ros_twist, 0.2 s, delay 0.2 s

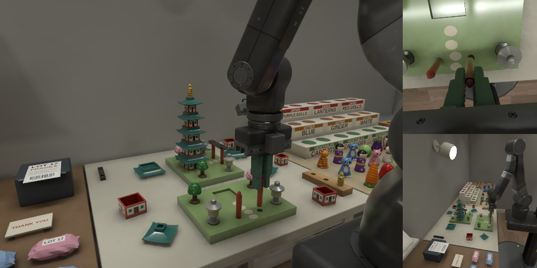R 324 58 88, 0 1 -100, 0 -100 -1, 11. Base. Camera -72 392 333, 86 -43 -26, -45 -89 -2

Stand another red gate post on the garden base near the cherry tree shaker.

twist: {linear: {x: 0.003, y: -0.008, z: -0.002}, angular: {x: 0.00, y: 0.00, z: 0.00}}
gripper: {position: 0.008}
cmd_vel: {linear: {x: 0.000, y: 0.000}, angular: {z: 0.00}}
